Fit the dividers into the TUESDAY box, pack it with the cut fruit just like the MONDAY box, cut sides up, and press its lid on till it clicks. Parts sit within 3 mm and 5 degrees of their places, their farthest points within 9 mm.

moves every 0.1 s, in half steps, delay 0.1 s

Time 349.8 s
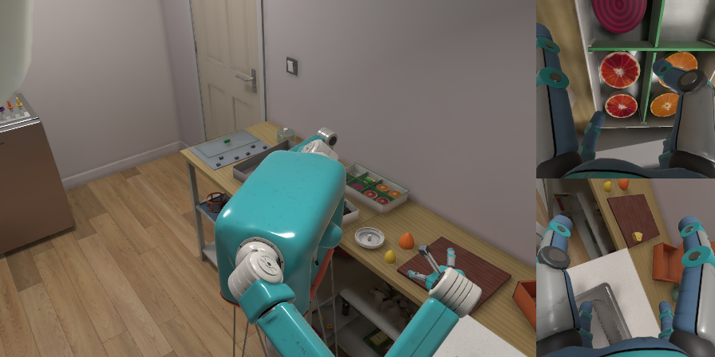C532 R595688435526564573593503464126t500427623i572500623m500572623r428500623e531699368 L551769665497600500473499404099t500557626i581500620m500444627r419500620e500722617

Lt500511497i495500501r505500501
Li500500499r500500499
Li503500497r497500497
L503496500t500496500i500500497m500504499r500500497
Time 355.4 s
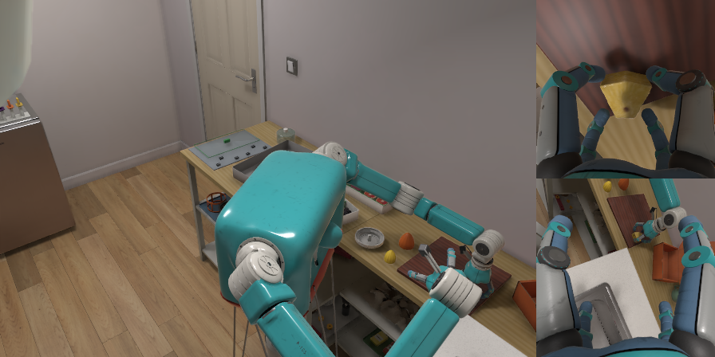C532 R595688435526564573593503464126t500427623i572500623m500572623r428500623e531699368 L657779509499600503552498586060t500537623i537500623m500464623r464500623e609719561

hold
Lt500496500i496500500m500504500r504500500
Lt500495500i495500500m500505500r505500500
Lt500495500i495500500m500505500r505500500
Lt500495500i495500500m500505500r505500500
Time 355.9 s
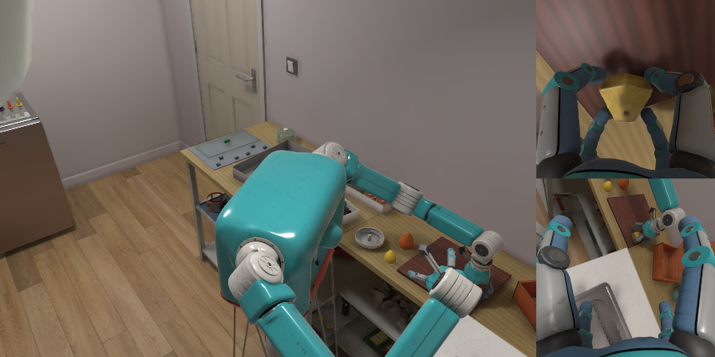C532 R595688435526564573593503464126t500427623i572500623m500572623r428500623e531699368 L657780509499600503552498586055t500534623i534500623m500466623r466500623e608719561

Lt500495500i495500500m500505500r505500500
Lt500495500i495500500m500505500r505500500
Lt500495500i495500500m500505500r505500500
Lt500499500i495500500m500499500r501500500
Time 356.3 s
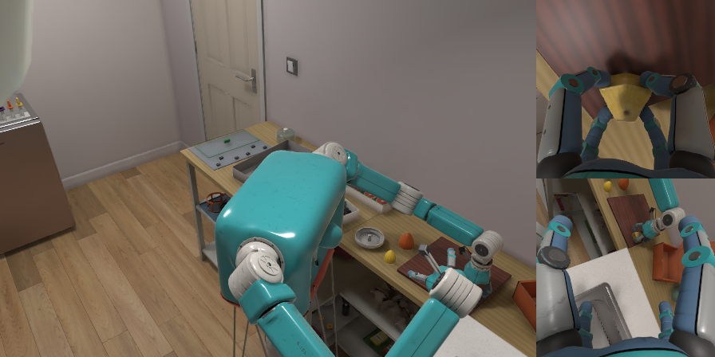C532 R595688435526564573593503464126t500427623i572500623m500572623r428500623e531699368 L657780509499600503551498586043t500528624i528500624m500471624r471500624e608719561

Lt500496498i495500498m500505498r506500498
Lt500494497i491500496m500510496r510500496
Li492500497
hold
Lt500495499m500509498
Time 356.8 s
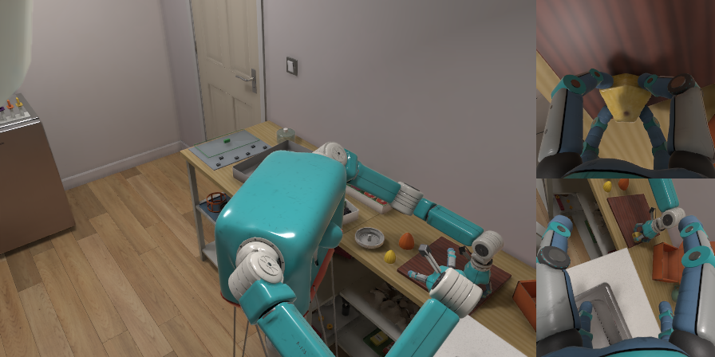C532 R595688435526564573593503464126t500427623i572500623m500572623r428500623e531699368 L657780509499600503551498586041t500527622i526500623m500472623r472500623e608719561

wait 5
L499494502
hold
hold
hold
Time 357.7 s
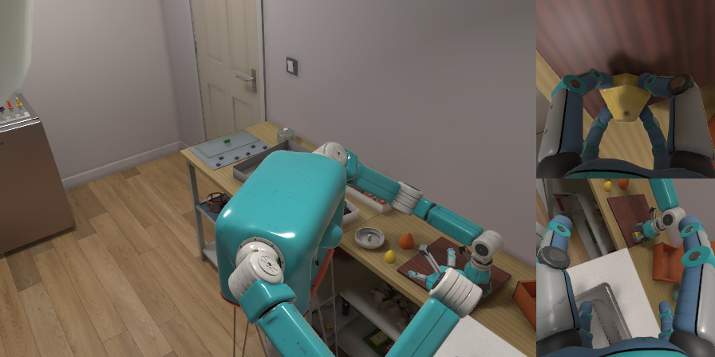C532 R595688435526564573593503464126t500427623i572500623m500572623r428500623e531699368 L657779509499600503551498586041t500526623i527500623m500472623r472500623e609719561

L498474499
L498448499500498500500
L500430500500494500500
L499428504500486497500
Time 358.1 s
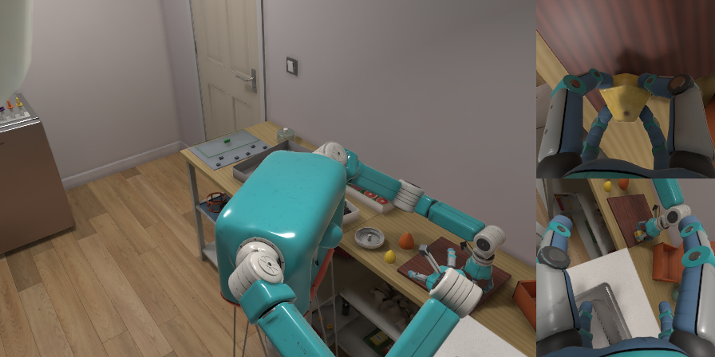C532 R595688435526564573593503464126t500427623i572500623m500572623r428500623e531699368 L657773509499600503551498586041t500526623i527500623m500472623r472500623e609718562

L503436510498466493500i493499498m499509497r509499497
L504450515494448491500
L506464519493442490500i493499498m499509497r509499497
L504474518493440490500i493499498m499509497r509499497
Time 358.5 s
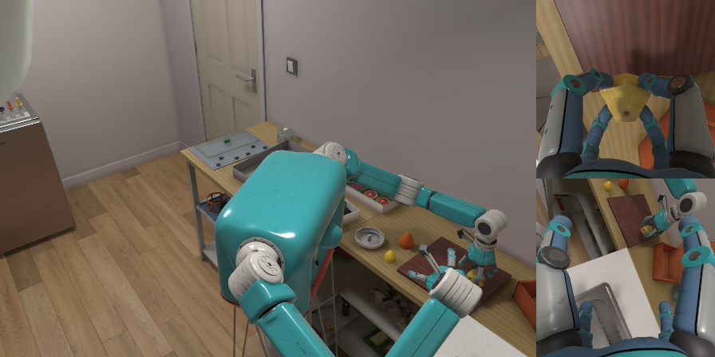C532 R595688435526564573593503464126t500427623i572500623m500572623r428500623e531699368 L658761512503600501524499597041t500527623i527500623m500472623r472500623e611715567

L504482518492440491500i493499498m499509497r509499497
L505486516492444491500i493499498m499509497r509499497
L504490515492454494500i493499498m499509497r509499497
L502492511494466495500i493499498m499509497r509499497
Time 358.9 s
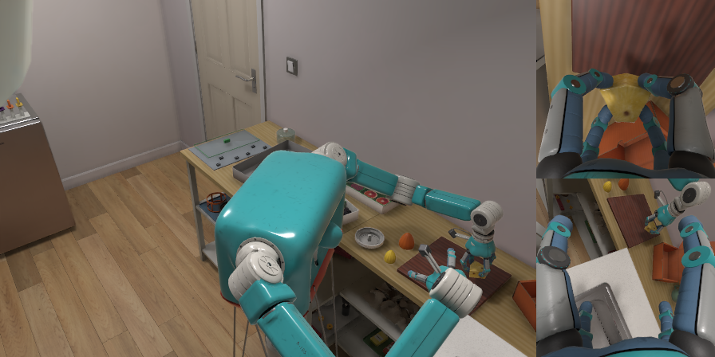C532 R595688435526564573593503464126t500427623i572500623m500572623r428500623e531699368 L660757515509600496478505597041t500527623i527500623m500472623r472500623e608718572

L500494507497482498500i493499498m499509497r509499497
Li493499498m498509497r509499497
Li493499498m498509497r509499497
L498498499i493499498m498509497r509499497
Li494499498m498509497r509499497
Li494499498m498509497r509499497 B495500496
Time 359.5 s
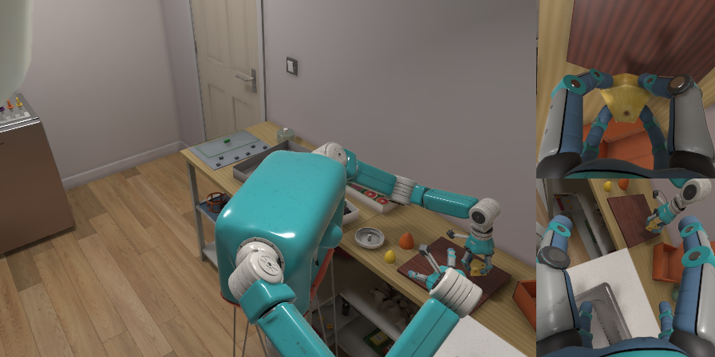C532 R595688435526564573593503464126t500427623i572500623m500572623r428500623e531699368 L660757516510599496470507595041t500527623i527500623m500472623r472500623e608719572

Li494499498m498509497r509499497 B486500488
Li494499498m498509497r509499497 B476500477
R488494503 L492492501i494499498m498509497r509499497 B467500466
Li494499498m498509497r509499497 B458500456
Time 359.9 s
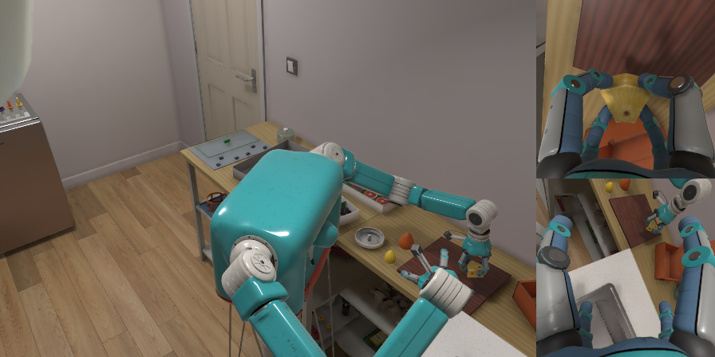C532 R586688436528564572592503461126t500427623i572500623m500572623r428500623e516699371 L654757514510599496474507596041t500527623i527500623m500472623r472500623e602719572

Li494499498m498509497r509499497 B450500447
R497496501 L497496501i494499498m498509497r509499497 B444500439
R495496501 Li494499498m498509497r509499497 B439500430
L498496499i494499498m498509497r509499497 B435500422
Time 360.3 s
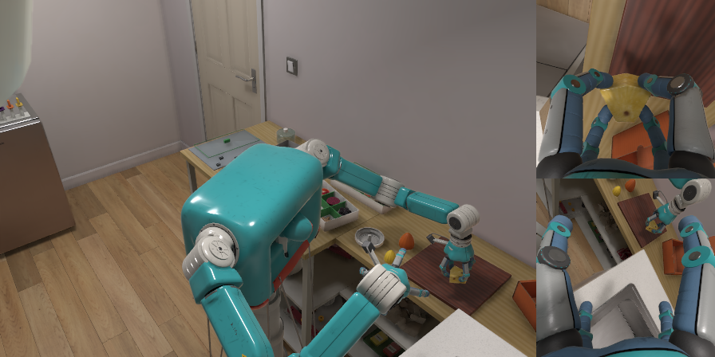C532 R563688437535564569588503452126t500427623i572500623m500572623r428500623e490699379 L638757508509599495484507598041t500527623i527500623m500472623r472500623e594719571

Li494499498m498509497r509499497 B432499416
R500498500 Li494498498m498509497r509499497 B431499413
Li494498498m498509497r509498497 B432499411
L500498500i494498498m498509497r510498497 B433498412
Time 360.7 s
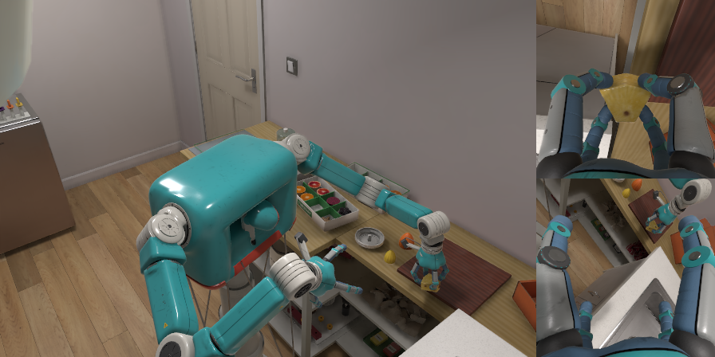C532 R527688443546564562578503438126t500427623i572500623m500572623r428500623e446699398 L613757500508599493500507600041t500527623i527500623m500472623r472500623e580719570

Li494498498m498509497r510498497 B436497414
Li494498498m498509497r509498497 B442496419
Li494498498m498509497r509498497 B449495425
Li494498498m498509497r509498497 B457494431
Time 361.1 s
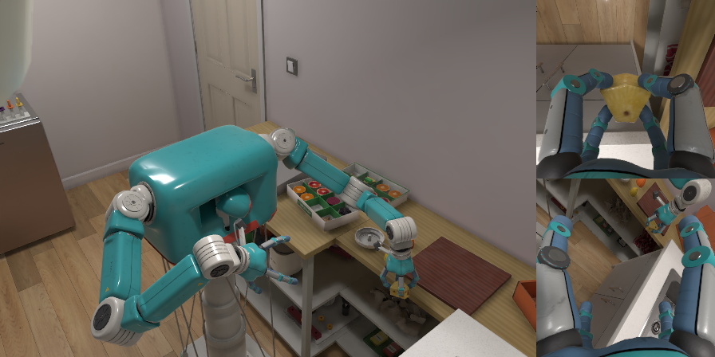C532 R491688454557564552566503425126t500427623i572500623m500572623r428500623e400699426 L586757495507599492518507598041t500527623i527500623m500472623r472500623e565719569

Li494498498m498509497r510498497 B466493439
L502498500i494498498m498509497r510498497 B475492448
Li494498498m498509497r509498497 B485492457
R502498498 L502498500i494498498m498509497r509498497 B494491470
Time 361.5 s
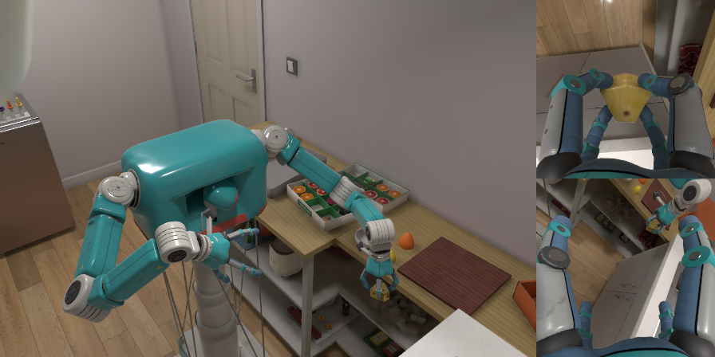C532 R475688461561564547559503419126t500427623i572500623m500572623r428500623e383699440 L573757493506599491527507596041t500527623i527500623m500472623r472500623e560719567

Lt500496498i494498498m498509497r509498497 B495490492
R506498500 L504500504i494498498m498509497r510498497 B490490514
Li494498498m498509497r510498497 B483490526
Li494498498m498509497r509498497 B478492530
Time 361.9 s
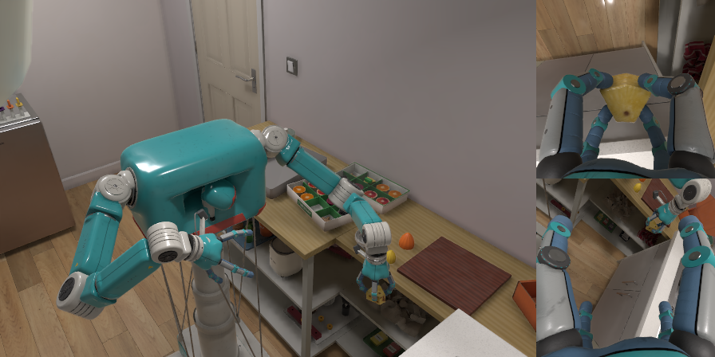C532 R476688464560564549561503421126t500427623i572500623m500572623r428500623e387698440 L573757498506599491525507597041t500527623i527500623m500472623r472500623e557719578

Li494498498m498509497r509498497 B475494535
L500498498i494498498m498509497r509498497 B471495544
R504500501 Li494498498m498509497r509498497 B467496555
L499496506t500496499i495498498m498509497r509498497 B465499560
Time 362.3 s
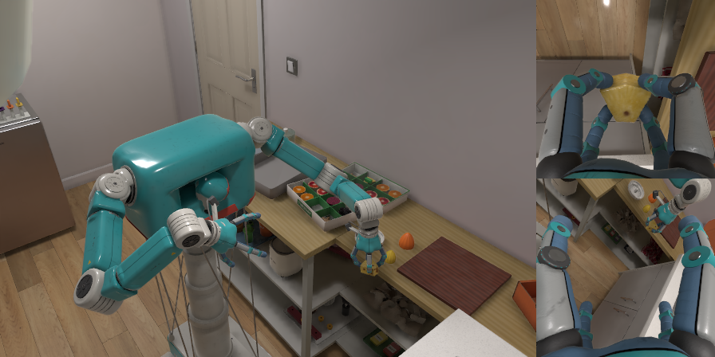C532 R481688480552564557572503431126t500427623i572500623m500572623r428500623e397699443 L572757529508599492510507599041t500527622i527500623m500472623r472500623e543719606

Li495498498m498509497r509498497 B463501568
Li495498498m498509497r509498497 B462502578
R502498501 L502500501500498500500i494498499m498509497r510498497 B463503585
L501498503i495498499m498509497r510498497 B465505587
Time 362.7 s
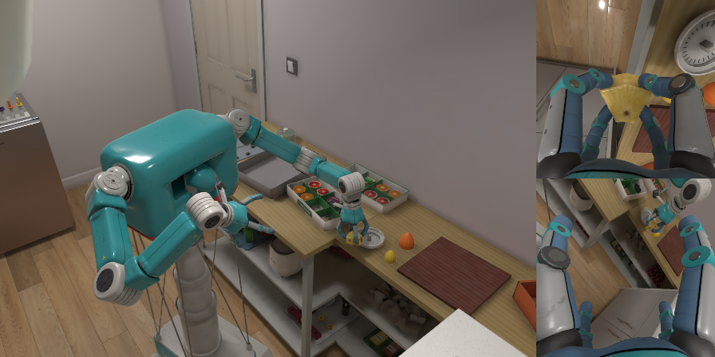C532 R483688501541564565583503445126t500427623i572500623m500572623r428500623e407699450 L563757567509599494492507599041t500527623i527500622m500472623r472500623e521719636

Li494498499m498509497r509498497 B466507589
R501498498 Li494498498m497509497r509498497 B469508591
Li494498498m497509497r509498497 B472509586
Li494498498m497509497r509498497 B477511577
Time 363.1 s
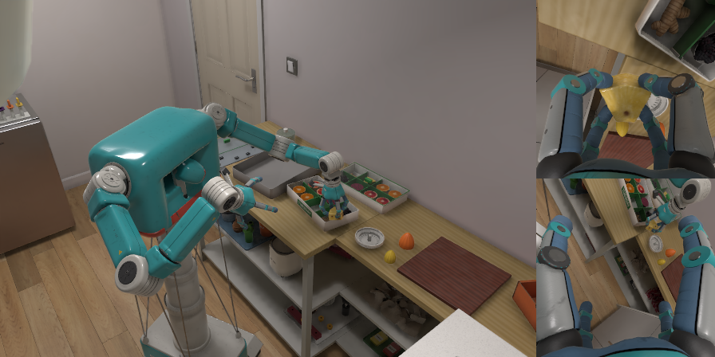C532 R483688521529564572592503460126t500427623i572500623m500572623r428500623e418698457 L551757600510599495474507596041t500527623i527500623m500472623r472500623e498719660

Li495498498m497509497r509498497 B483513567
Li495498498m497509497r509498497 B488514557
Li495498498m497509497r509498497 B494515545
R498498499 L501498498i495498499m497509497r509498497
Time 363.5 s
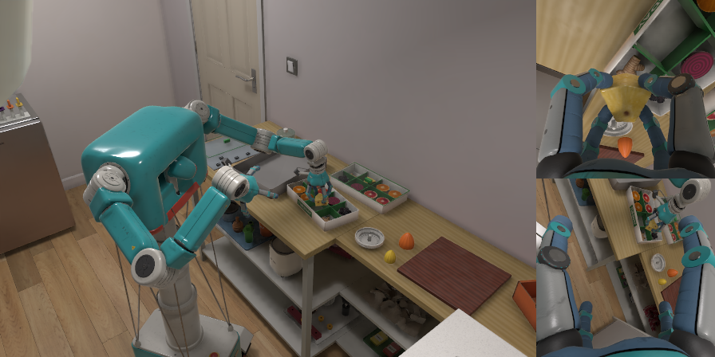C532 R483688532521564574595503470126t500427623i572500623m500572623r428500623e424698461 L542757617511599496464507593041t500527623i527500623m500472623r472500623e486719670

Li495498499m497509497r509498497
L500498494500502500500i495498499m497509497r509498497
L496494496i494498498m497509497r509498497
Li494498498m497509497r509498497
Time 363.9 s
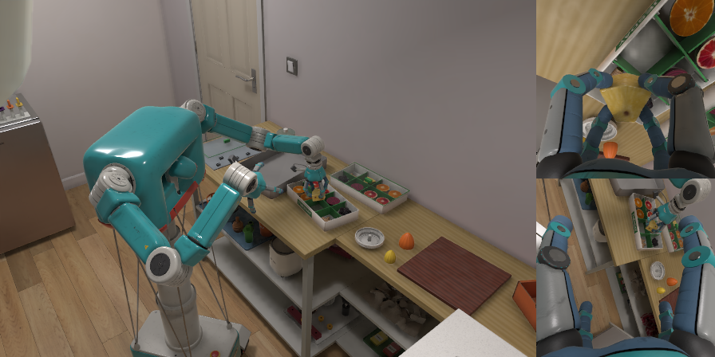C532 R485688536517564575597503476126t500427623i572500623m500572623r428500623e430698462 L540757625511599497459507591041t500527623i527500623m500472623r472500623e481719674

Li495498498m497509497r509498497
Li495498499m497509497r509498497
Li495498499m497509497r509498497
Li495498499m497509497r509498497
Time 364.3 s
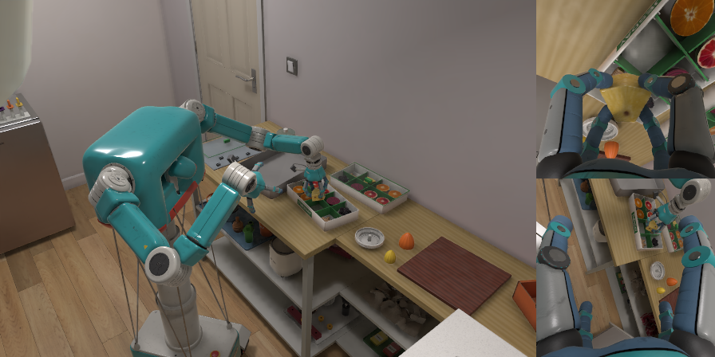C532 R485688537517564575597503475126t500427623i572500623m500572623r428500623e430698462 L540757625511599497459507591041t500527623i527500623m500472623r472500623e481719674

Li495498498m497509497r509498497
L500498503500494500500i495498498m497509497r509498497 B500500500
L500500508497484503500i495498498m497509497r509498497
L499500518497468506500i495498499m497509497r509498497
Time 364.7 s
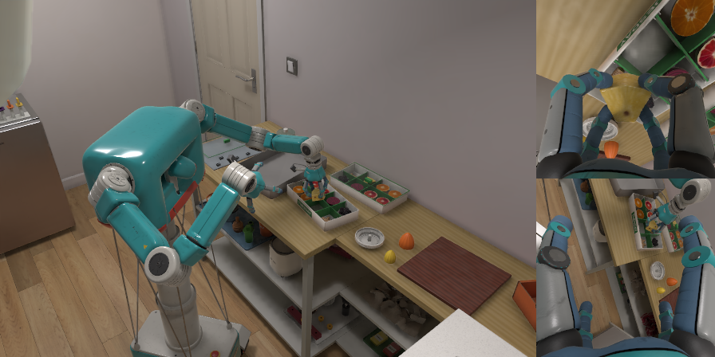C532 R485688536517564575597503475126t500427623i572500623m500572623r428500623e430698462 L540757625511599497458507591041t500527623i527500623m500472623r472500623e481719674

L502502524496454507500i495498499m497509497r509498497
L505504530496444510500i495498499m497509497r509498497
L505506532497438511500i495498498m497509497r509498497
L505510532499438510500i495498498m497509497r509498497
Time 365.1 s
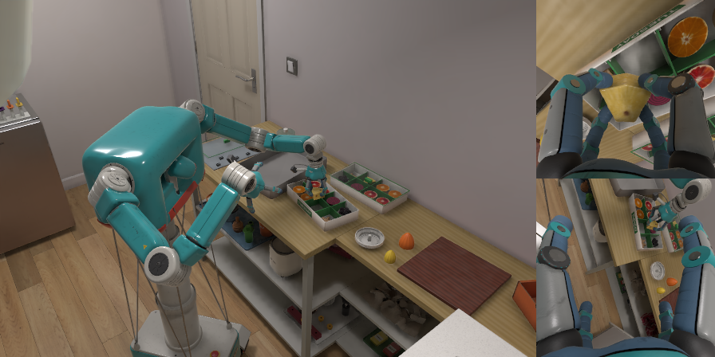C532 R485688537517564575597503475126t500427623i572500623m500572623r428500623e430698462 L541758629505600496432506573041t500527623i527500623m500472623r472500623e481720674

L505518532500438508500i495498498m497509497r509498497
L503526528500448508500i495498499m497509497r509498497
L502534518500464506500i495498499m497509497r509498497
L499530510500480503500i495498499m497509497r509498497
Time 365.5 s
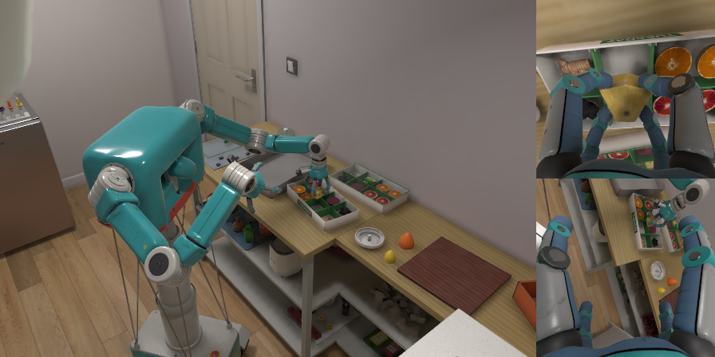C532 R485688537517564575597503475126t500427623i572500623m500572623r428500623e430698462 L542763636498600497407499536041t500527623i527500623m500472623r472500623e480721673

L499514504i495498498m497509497r509498497
Li495498498m497509497r509498497
Li495498498m497509497r509498497
Li495498499m497509497r509498497
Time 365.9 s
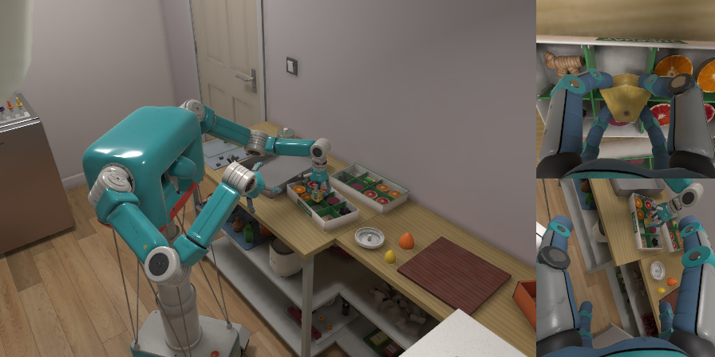C532 R485688537517564575597503475126t500427623i572500623m500572623r428500623e430698462 L543767637497600496404498527041t500527623i527500622m500472623r472500623e480722672

L496502496499502501500i495498499m497509497r509498497
L494514489494504506500i495498499m497509497r509498497
L494528486493504507500i495498499m497509497r509498497
L496538490494504506500i495498498m497509497r509498497
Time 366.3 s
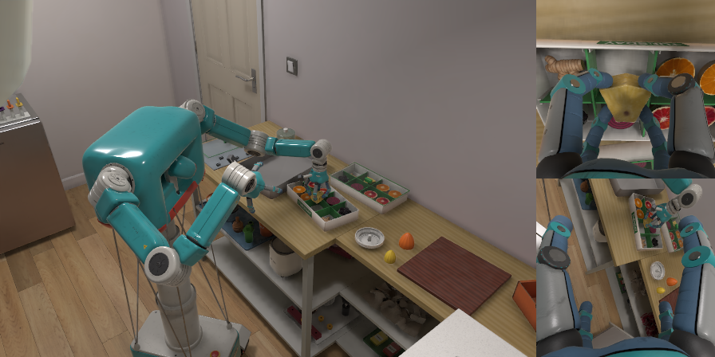C532 R485688537517564575597503475126t500427623i572500623m500572623r428500623e430698462 L542770636494600494404496529041t500527623i527500623m500472623r472500623e480723670

L496542496i495498498m497509497r509498497
L499538499i495498498m497509497r509498497
L499530501i495498499m497509497r509498497
L499522501i495498499m497509497r509498497
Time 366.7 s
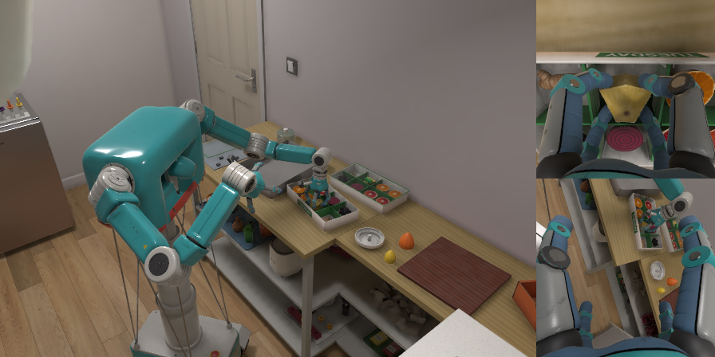C532 R485688537517564575597503475126t500427623i572500623m500572623r428500623e430698462 L542779634492599492405494531041t500527623i527500622m500472623r472500623e479724668

L499514501i495498499m497509497r509498497
Li495498499m497509497r509498497
Li495498498m497509497r509498497
Li495498498m497509497r509498497
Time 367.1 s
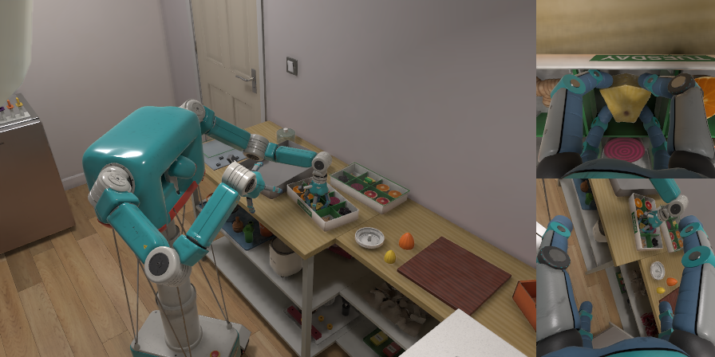C532 R485688537517564575597503475126t500427623i572500623m500572623r428500623e430698462 L542782635492599493405495531041t500527623i527500623m500472623r472500623e479725667

L497496500i495498498m497509497r509498497
Li495498499m497509497r509498497
Li495498499m497509497r509498497
Lt500498500i497499500m499505499r505499499
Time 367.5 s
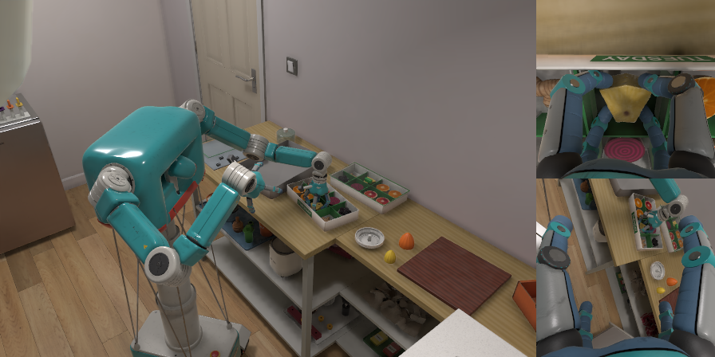C532 R485688537517564575597503475126t500427623i572500623m500572623r428500623e430698462 L542782634492599493405495531041t500527623i527500623m500472623r472500623e479725667

Lt500499500i499500500m500501500r501500500
Lt500501500i501500500m500499500r499500500
Lt500503500i503500500m500498500r497500500
hold
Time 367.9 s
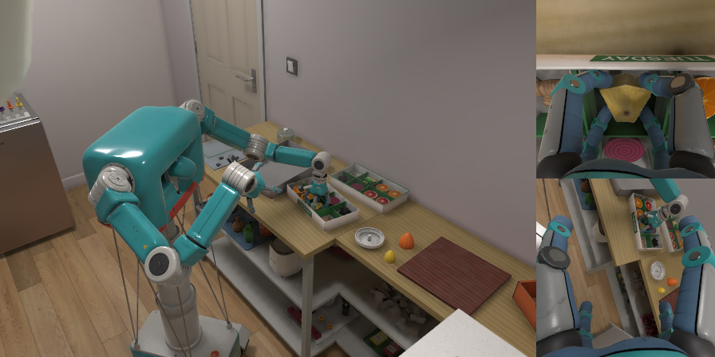C532 R485688537517564575597503475126t500427623i572500623m500572623r428500623e430698462 L542782635492599493405495531043t500528623i528500623m500471623r471500623e479725667

Lm500499500
hold
hold
Li501500499
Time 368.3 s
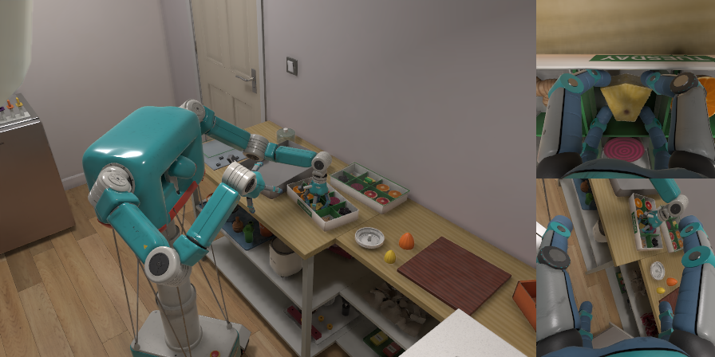C532 R485688537517564575597503475126t500427623i572500623m500572623r428500623e430698462 L542782635492599493405495531047t500530623i530500623m500469623r469500623e479725667

L499492501
L499484501
L499478499
L499468499i500500501
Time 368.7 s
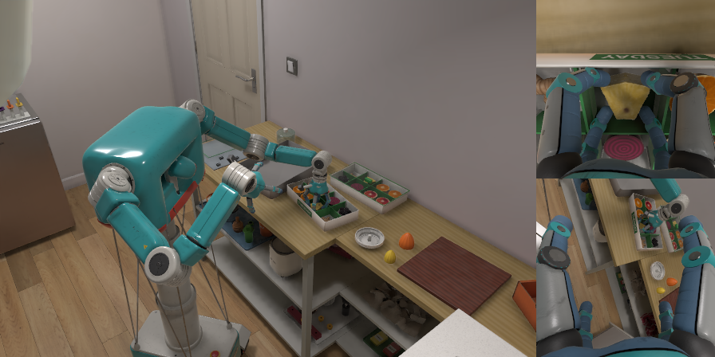C532 R485688537517564575597503475126t500427623i572500623m500572623r428500623e430698462 L542780635492599493405495531048t500530623i530500622m500469623r469500623e479725668

L500452500t500501500i501500501
L499434504501506499500t500495500i497500501m500505500r505500500
L497420514501516496500i496500500
L496412524504530493500t500495500i495500500m500505500r506500500
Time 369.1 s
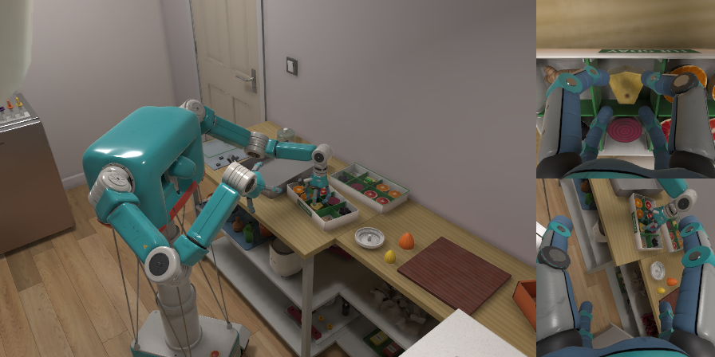C532 R485688537517564575597503476126t500427623i572500623m500572623r428500623e430698462 L542771635492599493405495532046t500530623i531500623m500470623r469500623e480723670

L496412535507544490500t500499499i498500499m500503499r503500499e508456555
L496424535507546490500t500495499i492500498m500508498r508500498e508444564
L496444530506534494500t500499500i499500500m500502500r502500500e507450551
L496466518503520497500t500496499i495500499m500505498r506500498e503468531
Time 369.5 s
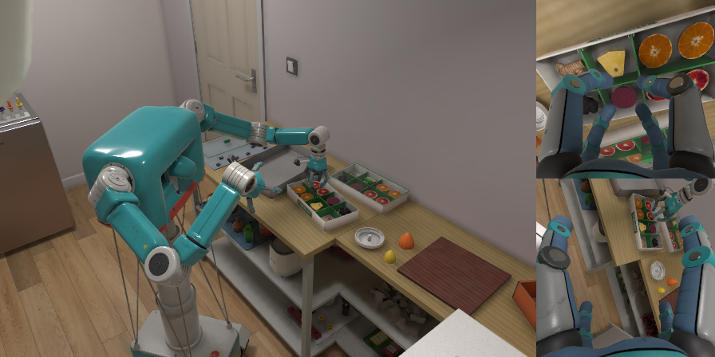C532 R485688537517564575597503475126t500427623i572500623m500572623r428500623e430698462 L542753642499600499418500557036t500525622i526500622m500476623r475500623e481714681

Lt500502501i501500501m500497501r498500501
L499494501500502500500
hold
hold
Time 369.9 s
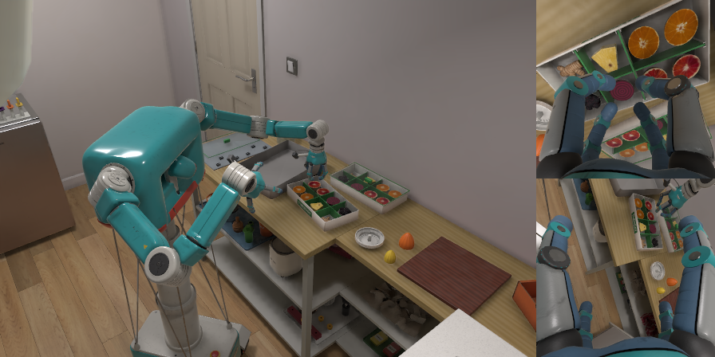C532 R485688537517564575597503476126t500427623i572500623m500572623r428500623e430698462 L541749644500600500424500565035t500524623i524500623m500476623r477500623e482710684

L489498517501498499500e492494523
L477498536504498496500e481486548
L460500562508496491500
L448500580510492490500
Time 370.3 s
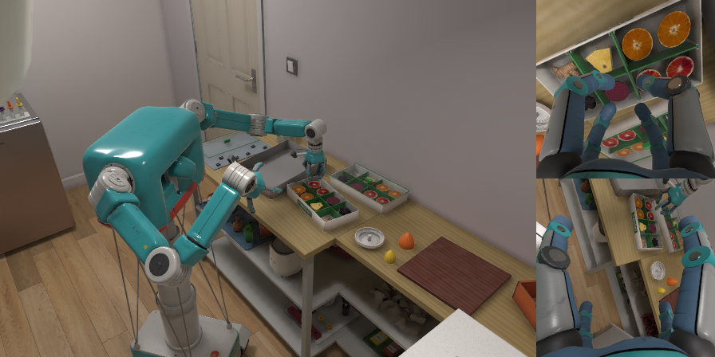C532 R485688537517564575597503476126t500427623i572500623m500572623r428500623e430698462 L538750649503600502423500564036t500525623i524500623m500475623r476500623e478708694

L438500593511490488500
L435500599511492486500
L435500599511492486500
L435500599511492486500
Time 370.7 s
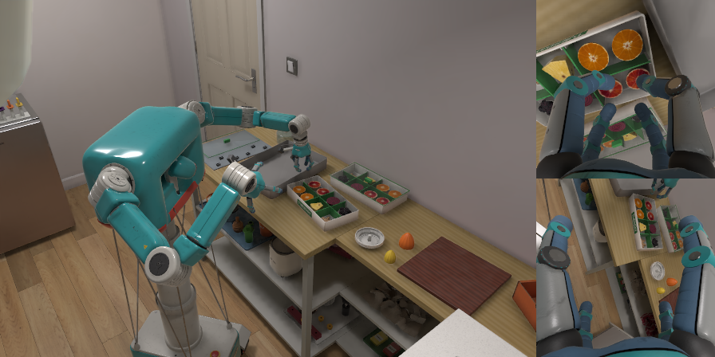C532 R485688537517564575597503476126t500427623i572500623m500572623r428500623e430698462 L526751670512599511419503558036t500525623i524500623m500475623r476500623e461705713

L437500600511492486500
L435502599511492488500e405460561
L434502597508492489500e405458550
L434504597507492490500e397466543
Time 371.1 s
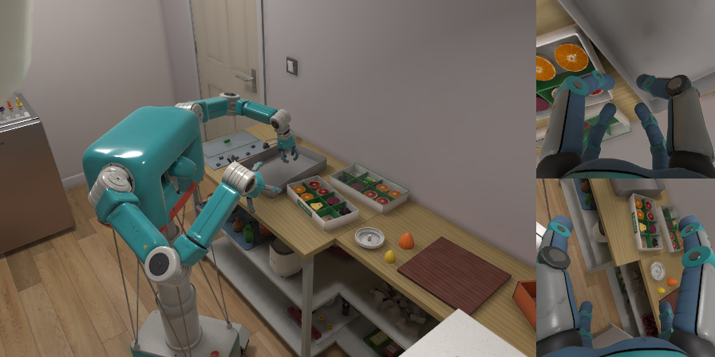C532 R485688537517564575597503476126t500427623i572500623m500572623r428500623e430698462 L512751692521596519416508553036t500525623i524500623m500475623r476500623e440696727

L432506596506492491500e396476533
L430508596504490493500e394486523
L430508596504490493500e391496515
L430508596501490493500
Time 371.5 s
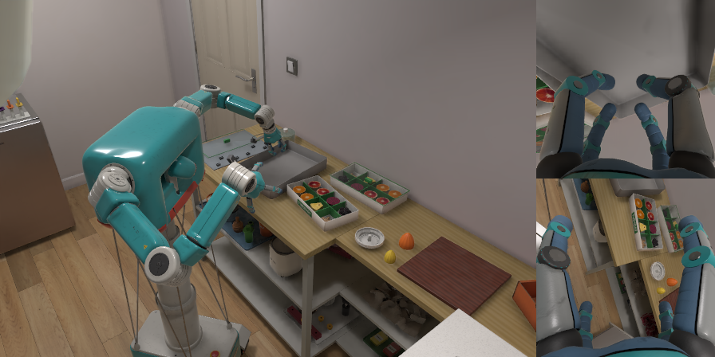C532 R485688537517564575597503476126t500427623i572500623m500572623r428500623e430698462 L498753714526593524413512547036t500525623i524500623m500475623r476500623e417692732

L427510596499492496500
L427510596499492499500
L425510595497490500500e411520483
L427508593494490500500e417544473
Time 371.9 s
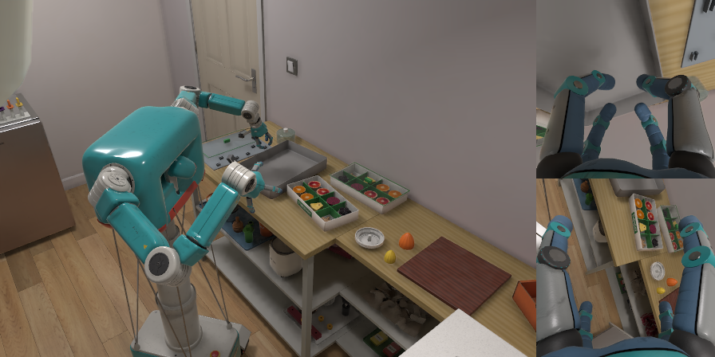C532 R485688537517564575597503476126t500427623i572500623m500572623r428500623e430699462 L485755732528593525411515542036t500525623i524500623m500475623r476500623e400693732

L425510592493490502500e430550469
L424512590492490503500e449546470
L422512589490492504500e463526478
L422512589490492504500e477522483
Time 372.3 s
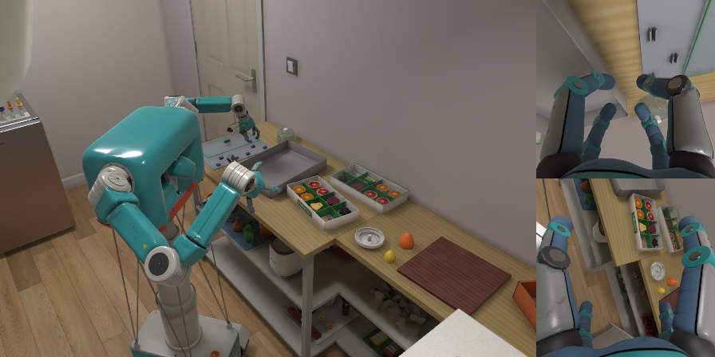C532 R485688537517564575597503476126t500427623i572500623m500572623r428500623e430698462 L468757753525594523408517534036t500525623i524500623m500475623r476500623e385702725

L422510589490490507500e488518489
L424512588490490507500e500508497
L425512589489490506500
L425510589489492506500
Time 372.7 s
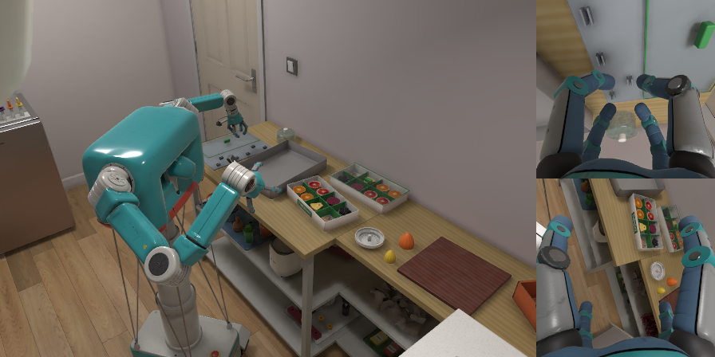C532 R485688537517564575597503476126t500427623i572500623m500572623r428500623e430698462 L449761774519597516404515526036t500525623i524500623m500475623r476500623e382705723

L427510585490492507500
L433514575493492507500
L454520553494494506500
L475524529497496503500
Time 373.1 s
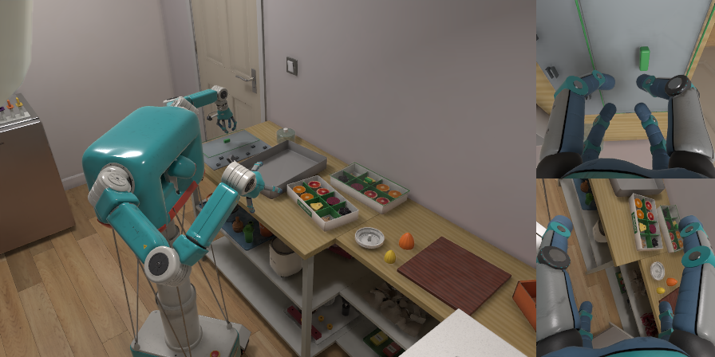C532 R485688537517564575597503476126t500427623i572500623m500572623r428500623e430698462 L435764790514598510403512520036t500525623i524500623m500475623r476500623e387703726

L489514512
hold
hold
hold
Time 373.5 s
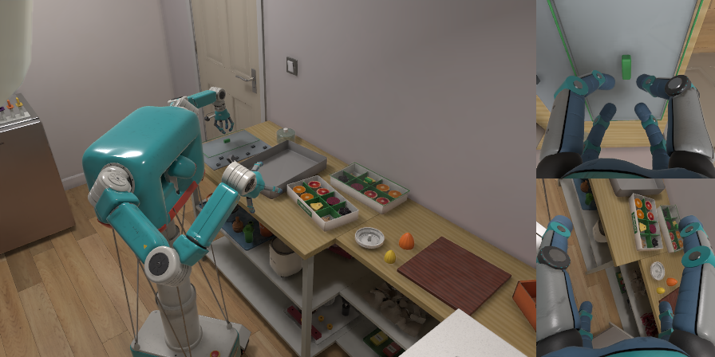C532 R485688537517564575597503476126t500427623i572500623m500572623r428500623e430698462 L432767794513599509402511518036t500525623i524500623m500475623r476500623e391704727

L500500500
hold
L497510500503500497500
L497528500506498491500
